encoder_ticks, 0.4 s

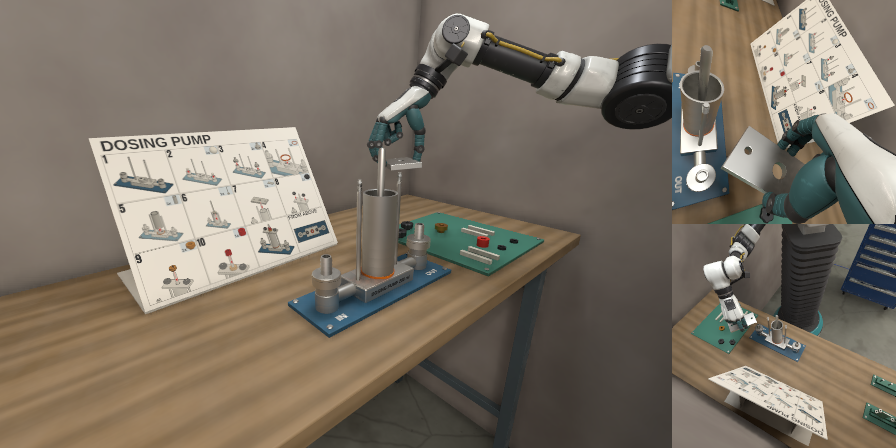R joints 27 50 81 58 -81 -13, 497 -523 1032, -10 4 -99, 99 14 -9, 52, tips 15 13 124, 23 80 125, 6 80 125, -10 42 56, -22 42 51. Torso joints 443. Base. Camera 542 182 1133, 11 -94 -33, -99 -12 -1
2352,2620,2972,2706,1131,1900,52,15,13,124,23,80,125,6,80,125,-10,42,56,-22,42,51,443,0,0,2048

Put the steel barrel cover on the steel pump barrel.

2435,2453,3112,2339,969,2261,37,17,44,117,22,64,123,6,65,121,-10,43,56,-22,42,51,443,0,0,2048
